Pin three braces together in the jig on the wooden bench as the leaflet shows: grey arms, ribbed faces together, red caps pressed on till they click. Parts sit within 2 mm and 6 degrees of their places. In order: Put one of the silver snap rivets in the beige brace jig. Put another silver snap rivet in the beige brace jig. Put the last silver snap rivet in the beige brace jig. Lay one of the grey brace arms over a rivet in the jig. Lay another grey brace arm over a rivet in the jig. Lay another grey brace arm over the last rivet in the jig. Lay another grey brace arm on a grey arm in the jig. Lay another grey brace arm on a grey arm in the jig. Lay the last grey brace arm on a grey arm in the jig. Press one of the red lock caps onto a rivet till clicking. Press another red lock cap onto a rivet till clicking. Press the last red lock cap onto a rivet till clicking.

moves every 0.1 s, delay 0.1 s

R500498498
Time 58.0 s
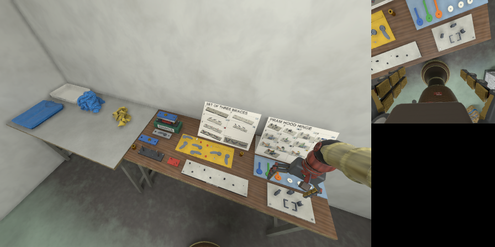C548 R610666304500600501580500439132e561537232

B503503500
B510509500
B520517500
B528525500
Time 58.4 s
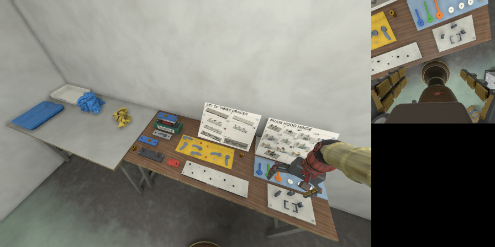C547 R610665305500600501580500439132e561537233

R499501504 B532529500
B532528500
B528525500
B520518500
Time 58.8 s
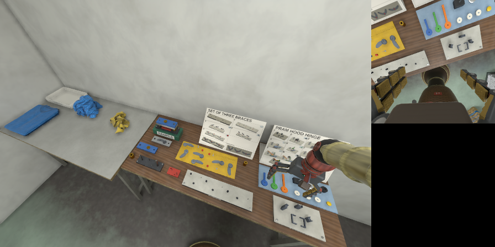C548 R610666304500600500579500439132e562537229

B511510500
hold
hold
hold
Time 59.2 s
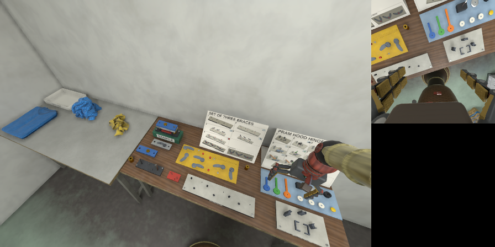C548 R610665303500600501579500439132e561536231

hold
hold
hold
hold
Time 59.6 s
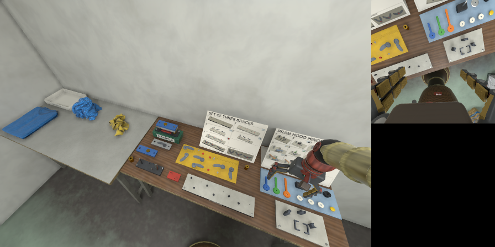C548 R610666304500600500579500439132e561537232

hold
hold
R498502501500500500460
R494505505500499500460
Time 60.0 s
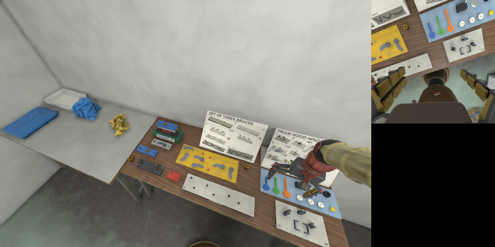C548 R609666304500600501579500439132e561537233

R485511512500498500460
R477516519500496500500
R471521524501495500460
R469525526501495500460
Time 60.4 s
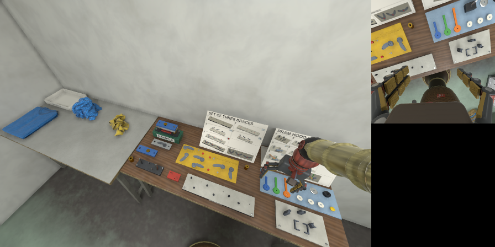C548 R602672311501600500582499443116e561538237

R468530526501495500460
R468532527501495501460
R468535527501495501460
R468537527501495501460
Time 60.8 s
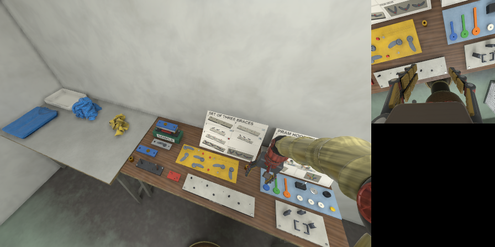C548 R588685323501600500586499448079e561544250

R468538527502495500460
R468538527502495500460
R467538526501495501463
R468537527501495501500
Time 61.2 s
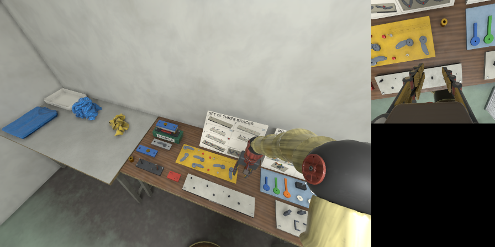C548 R575702335501600500589499455043e559553265

R468536527502495501500
R469534527502495501500
R470531526501496500500
R473527523501496500500
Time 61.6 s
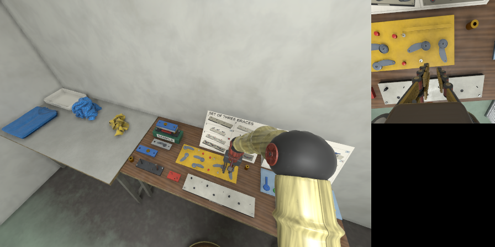C548 R561718347500600500592500461019e554565280

R481522516
R490518508502498501500
R497512502
R500507499
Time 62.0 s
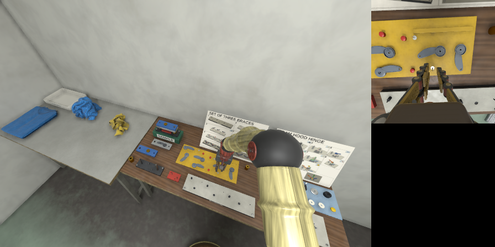C548 R554728353500600500594500465019e550574288

hold
hold
hold
hold
hold
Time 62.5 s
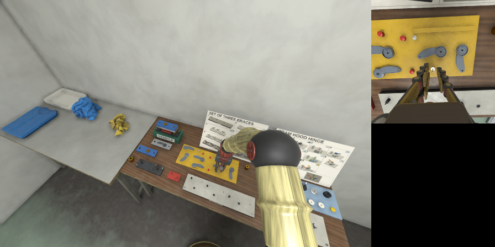C548 R554730353500600501594500465019e550576290

R500497498
hold
R500497498
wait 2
R500502499
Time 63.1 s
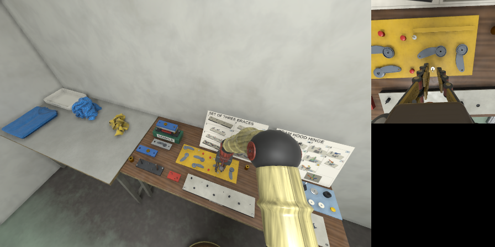C548 R554729353500600501594500465019e550575289

R500507499
R500512499
R500513500500500500481
R500509499
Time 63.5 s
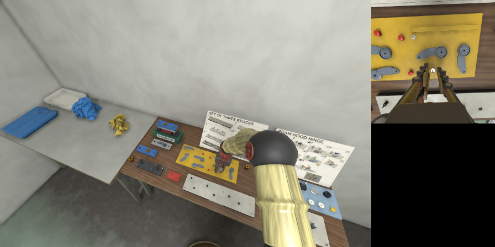C548 R554734353500600501594500465019e550578291

R500503499
hold
R500499498
hold
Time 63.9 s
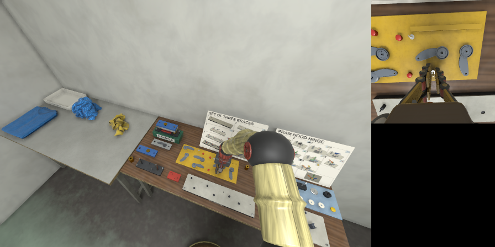C548 R554736353500600501594500465004e550580292

hold
hold
hold
R500496499
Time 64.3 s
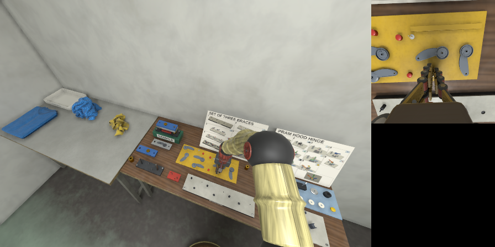C548 R554736353500600501594500465002e550580293

R500492498
R499486496
R498482491
R494480481
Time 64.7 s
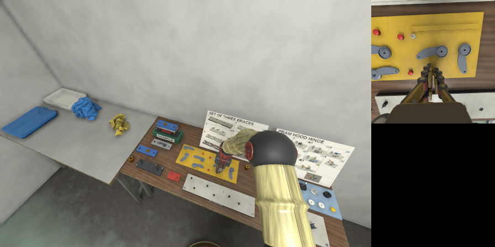C548 R553732352500600501594500465002e550578291

R490481468
R486485456
R484492447499500500500
R484501445
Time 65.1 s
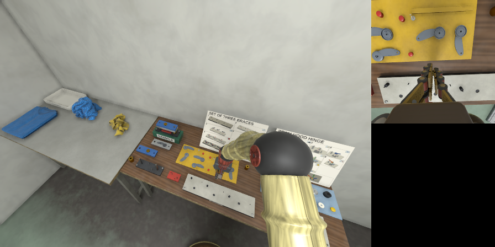C548 R549726338500600502594500465002e547569282

R485507450
R488510462
R492511474499500500500
R496509486
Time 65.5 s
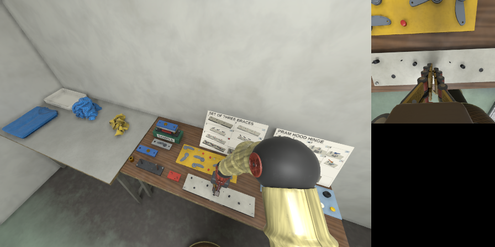C548 R543730320500600501594500465002e544565277

R499505494
hold
hold
R500498498
hold
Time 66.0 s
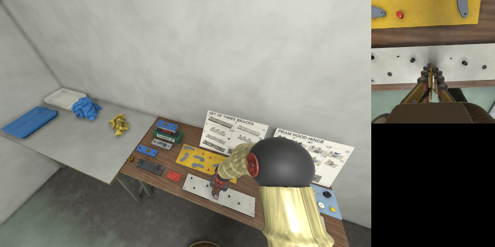C548 R542732317500600500594500465002e543566277

hold
R500500499
R499501499500500501500
R499502499
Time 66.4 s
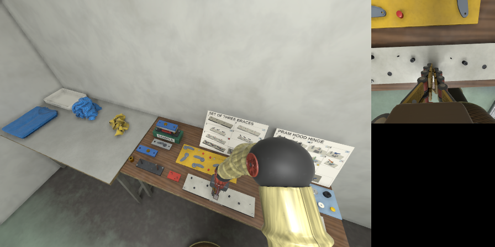C548 R542732317500600500594500465002e543566277

R500503499
R500503498
R500502498
hold
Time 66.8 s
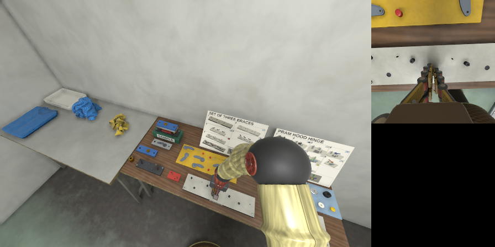C548 R542734317500600500594500465002e543568278

R500499499
hold
hold
R500499499500500500513
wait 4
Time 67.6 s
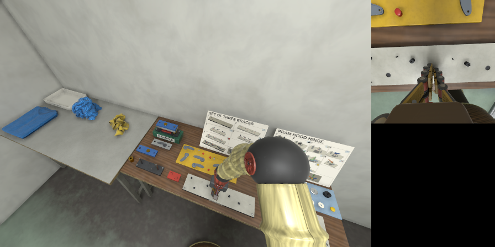C548 R542734317500600500594500465002e543568279

hold
hold
hold
R500496498
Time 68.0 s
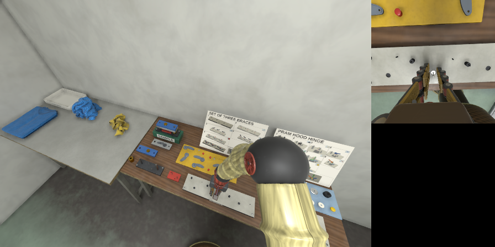C548 R542735317500600500594500465019e543568279

R500492498
R500487500
R500482501
R498482509
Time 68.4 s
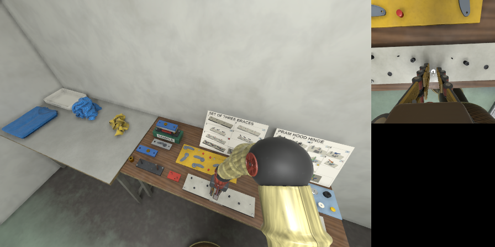C548 R542732317500600500594500465019e543566277

R495485522
R492490537
R490496548
R488498555
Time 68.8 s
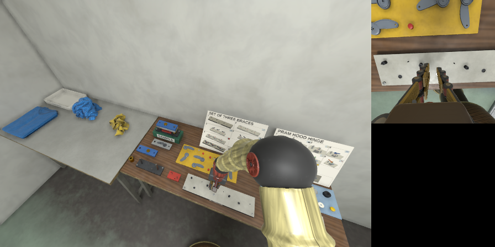C548 R540726327500600500594500465019e542565278

R487499556501500500500
R487498556
R488498556
R488497557
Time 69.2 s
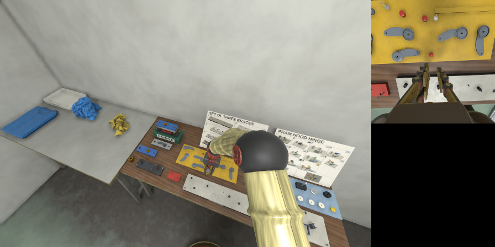C548 R534726350500600499594500465019e539573287

R487498556
R487499556
R488500556
R489501554502500500500
